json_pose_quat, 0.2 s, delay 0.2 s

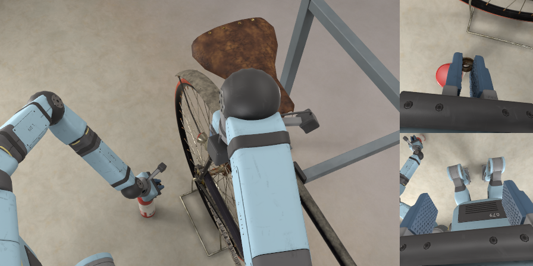R 511 23 1146, 0 0 -100, 0 -100 0, 94. L 503 475 281, 57 22 -79, 11 -97 -20, 15. Camera 299 -262 1751, 25 50 -83, 91 -42 3
{"right": {"position": [0.511, 0.023, 1.146], "rotation": [0.000, -1.000, 0.000, 0.000], "gripper": 0.094}, "left": {"position": [0.503, 0.475, 0.281], "rotation": [0.112, -0.945, -0.022, -0.307], "gripper": 0.015}}

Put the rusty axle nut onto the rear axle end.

{"right": {"position": [0.511, 0.023, 1.147]}, "left": {"position": [0.519, 0.455, 0.306], "rotation": [0.153, -0.892, 0.056, -0.422], "gripper": 0.000}}
